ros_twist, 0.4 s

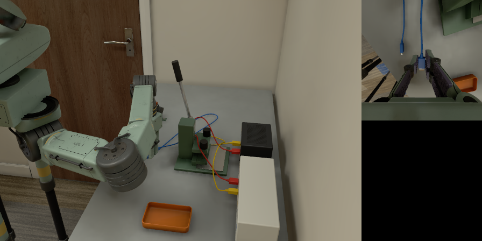R 496 186 93, 1 1 -100, 94 -34 1, 16. Base. Camera 780 -786 815, -15 84 -51, 98 17 -1

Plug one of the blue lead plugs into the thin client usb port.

twist: {linear: {x: 0.221, y: -0.016, z: 0.140}, angular: {x: -0.03, y: 0.01, z: 1.25}}
gripper: {position: 0.000}
cmd_vel: {linear: {x: 0.000, y: 0.000}, angular: {z: 0.000}}
